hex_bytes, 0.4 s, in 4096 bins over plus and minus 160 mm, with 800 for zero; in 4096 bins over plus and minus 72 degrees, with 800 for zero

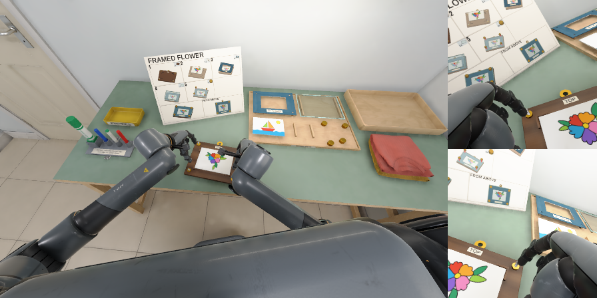R 56 569 329, -26 96 7, 36 3 93, 44, tips 17 5 124, 27 88 125, 6 44 75, -13 40 67. L -134 576 368, 26 96 -3, -3 -3 -100, 46, tips 17 -4 124, 27 -89 125, 6 -44 75, -13 -40 66. Base. Head -9 57. Camera 1410, 0 84 54, 100 0 0

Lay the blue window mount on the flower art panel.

82D7F97388008008005687FF7B07F58148568048008008008008008008327FE74A8008008005687FD84C8058067BB801800800800800800800800800800800800
